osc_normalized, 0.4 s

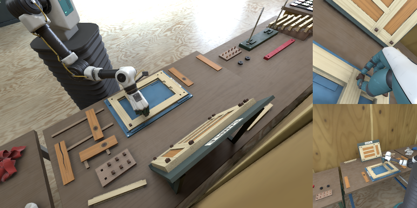R 533 -367 882, 4 -3 -100, 70 -71 5, 5, tips 15 33 124, 16 62 125, 7 46 62, -10 43 56, -22 42 51. Base. Camera 718 -814 1560, -16 60 -79, 98 18 -6

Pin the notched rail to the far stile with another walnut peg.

[0.002, 0.002, 0.042, 0.000, 0.000, 0.000, 0.84, 0.000, -0.008, 0.000, 0.000, 0.006, -0.001, 0.000, -0.004, 0.030, 0.001, -0.016, 0.031, 0.004, -0.013, 0.029, 0.000, 0.000, 0.000]
